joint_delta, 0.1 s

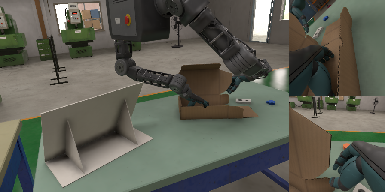R joints 32 29 -44 64 95 -69 -50, 495 -141 83, -41 29 -86, 47 88 7, 19, tips 16 30 124, 21 64 125, 4 64 125, -12 65 122. L joints -8 -1 -68 88 -42 -68 61, 239 -137 6, 3 7 -100, -97 24 -2, 96, tips 14 25 115, 22 -119 116, 3 -121 116, -13 -120 114. Torso joints 506. Base. Camera -525 -903 521, 47 81 -35, 85 -52 -7

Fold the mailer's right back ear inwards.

R499503501506500499504501t500501499i500500500m500500500r500500500 L501499506482526506489500t504500500i501501501m506504505r500500500 T499 B500500500
